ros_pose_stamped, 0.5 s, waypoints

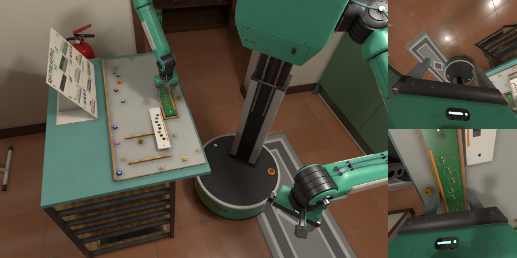R 161 -462 42, 1 -2 -100, 70 -72 2, 66. L 630 245 303, 0 1 -100, 0 -100 -1, 110. Base. Camera 1039 115 1063, -57 -26 -78, -48 87 6
right_pose: {position: {x: 0.1613, y: -0.4616, z: 0.0425}, orientation: {x: 0.927, y: 0.375, z: 0.002, w: 0.010}}
right_gripper: {position: 0.0660}
left_pose: {position: {x: 0.6295, y: 0.2454, z: 0.3032}, orientation: {x: -1.000, y: 0.001, z: 0.001, w: 0.003}}
left_gripper: {position: 0.1100}
base: {forward: 0.0000, left: 0.0000, turn_left: 0.000}

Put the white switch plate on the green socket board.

right_pose: {position: {x: 0.1930, y: -0.4482, z: 0.0828}, orientation: {x: 0.992, y: 0.122, z: 0.006, w: 0.002}}
right_gripper: {position: 0.0710}
left_pose: {position: {x: 0.6293, y: 0.2460, z: 0.3034}, orientation: {x: -1.000, y: 0.001, z: 0.001, w: 0.002}}
base: {forward: 0.0000, left: -0.0001, turn_left: -0.001}
